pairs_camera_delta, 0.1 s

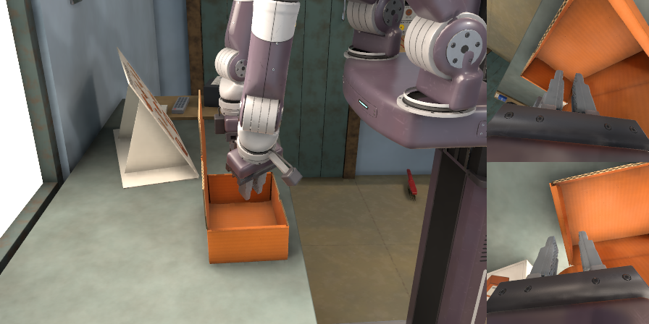R -15 3 1103, 1 91 42, 8 42 -90, 36. L 14 53 987, -6 60 80, -83 42 -38, 18. Base. Camera 574, -1 -91 -42

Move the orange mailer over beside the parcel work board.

R: position x=+0 y=+0 z=+0 rotation rx=+0.0 ry=+0.0 rz=+0.1 | L: position x=+3 y=+11 z=-33 rotation rx=-9.2 ry=-15.3 rz=-15.4 grip=+8 | base forward=+0 left=+0 turn_left=+0.0
